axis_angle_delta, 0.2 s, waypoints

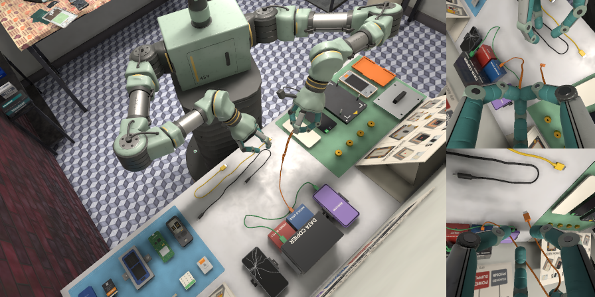R 388 68 947, 35 47 -81, -26 88 40, 32, tips 0 -24 147, 21 12 147, -21 12 147. L 428 174 1034, 31 -40 -86, -94 -25 -22, 0, tips 0 7 133, 7 -4 133, -7 -4 134. Base. Camera 871 -105 1873, -49 4 -87, 30 95 -12

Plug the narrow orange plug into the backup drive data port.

right position: -0.2 0.6 -0.2; rotation: 0.49 0.61 -0.63 11.1; gripper: 3.2; thumb: 0.0 0.0 0.0; index: 0.0 0.0 0.0; middle: 0.0 0.0 0.0
left gripper: 0.0; thumb: 0.0 -1.1 -0.9; index: -1.5 0.9 -1.3; middle: 1.5 0.9 -1.4
base: 0.0 0.0 0.0
